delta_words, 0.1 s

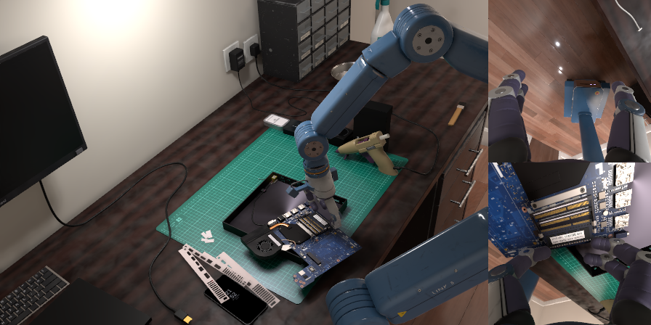R 116 916 933, 14 99 -4, -36 9 93, 50, tips 0 -35 132, 12 36 132, -12 27 130. L 92 828 417, 0 100 0, -14 0 99, 126, tips 0 75 145, 12 -74 147, -12 -74 147. Camera 958, -6 61 79, 100 10 0

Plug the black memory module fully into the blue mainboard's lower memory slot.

R right 4 away 3 ccw 1 close 15t500506498i500491497m500500500 L right 0 tipaway 0
